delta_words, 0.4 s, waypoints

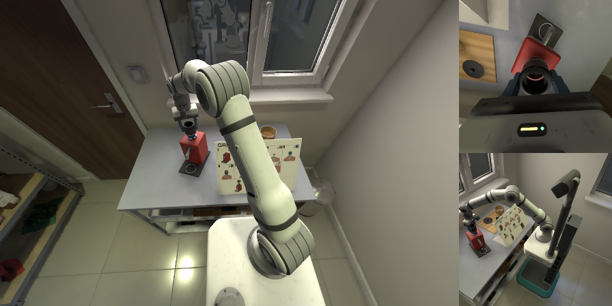R -206 539 592, 0 100 -1, -95 0 -31, 59. Base. Camera 1600, 0 78 62, 100 0 0

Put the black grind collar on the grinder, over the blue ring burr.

R down 11 close 6
